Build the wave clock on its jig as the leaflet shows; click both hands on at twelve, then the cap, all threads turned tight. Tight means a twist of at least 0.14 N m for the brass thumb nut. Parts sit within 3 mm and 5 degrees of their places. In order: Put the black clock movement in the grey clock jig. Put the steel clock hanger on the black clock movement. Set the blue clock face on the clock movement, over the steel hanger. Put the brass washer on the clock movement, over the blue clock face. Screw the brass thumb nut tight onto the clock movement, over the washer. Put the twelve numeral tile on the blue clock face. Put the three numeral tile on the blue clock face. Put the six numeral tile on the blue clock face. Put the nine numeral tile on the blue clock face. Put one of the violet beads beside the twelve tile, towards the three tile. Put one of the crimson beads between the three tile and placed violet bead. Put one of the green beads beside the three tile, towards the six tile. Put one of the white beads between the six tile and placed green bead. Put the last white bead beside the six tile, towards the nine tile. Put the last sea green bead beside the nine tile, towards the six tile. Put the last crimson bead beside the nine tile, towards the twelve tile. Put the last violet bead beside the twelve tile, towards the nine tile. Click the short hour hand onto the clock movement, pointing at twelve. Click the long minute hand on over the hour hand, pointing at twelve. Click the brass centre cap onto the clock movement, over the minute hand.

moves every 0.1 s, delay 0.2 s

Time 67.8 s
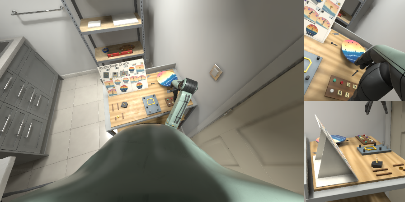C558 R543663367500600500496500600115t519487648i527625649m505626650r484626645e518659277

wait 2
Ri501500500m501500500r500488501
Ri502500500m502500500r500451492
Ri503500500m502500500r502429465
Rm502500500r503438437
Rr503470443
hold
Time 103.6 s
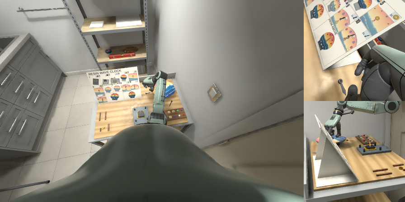C558 R493696404500600500424500565015t522532629i523581630m508552589r486548579e508646303

Re500514503
R500499500e500516503
Re500516504
Re500516504
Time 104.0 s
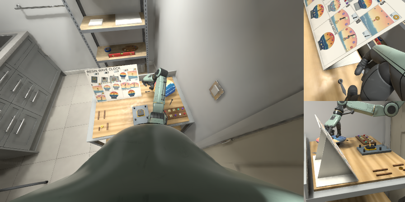C558 R493690404500600500424500565016t522531629i523581630m508552589r486548579e508646304

Re500516505
Re500516505
Re500516505
Re500516505
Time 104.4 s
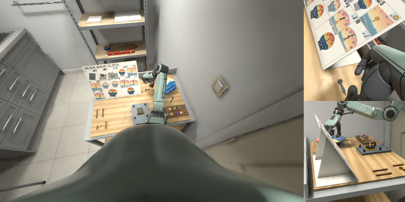C558 R493680404500600500424500565016t522531629i523581630m508552589r486548579e508644306

Re501515506
Re501515506
Re501515506
Re501515506
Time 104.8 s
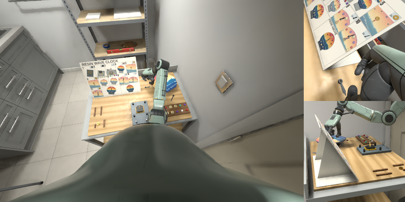C558 R493671404500600501424500565016t522531629i523581630m508552589r486548579e509642308

Re501514507
R500500500e501514507
Re501514507
Re501514507
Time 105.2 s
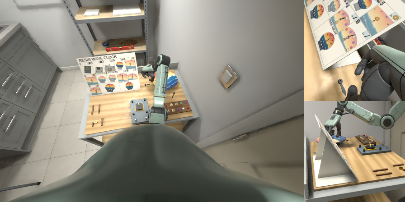C558 R493662404500600500424500564016t522531629i523581630m508552589r486548579e509640310

Re501513508
Re501513508
Re501511507
Re500509506
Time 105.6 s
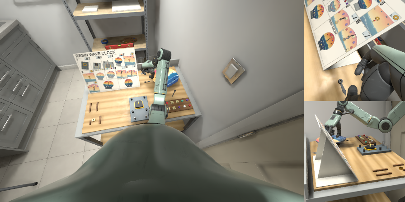C558 R493653404500600500424500564016t522531629i523581630m508552589r486548579e509637313

R500501500e500507504
Re500506503
Re500504503
hold
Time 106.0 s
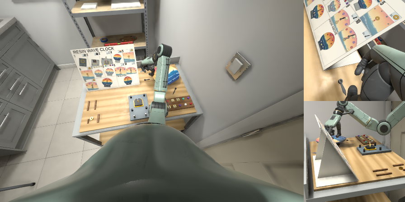C558 R493648404500600500424500565016t522531629i523581630m508552589r486548579e510636316

Re500502502
hold
hold
hold
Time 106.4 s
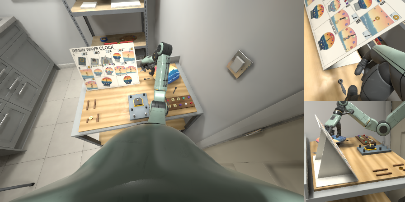C558 R493645404500600500424500564016t522531629i523581630m508552589r486548579e510634317

R499501502
R494501514500501500500
R488501528500503500500
R483502539500503500500
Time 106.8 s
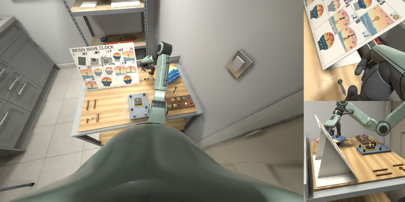C558 R492645406500600500424500565016t522531629i523581630m508552589r486548579e510634317

R481503545500503500500
R483511542500503500500
R485520536501503500500
R487526530
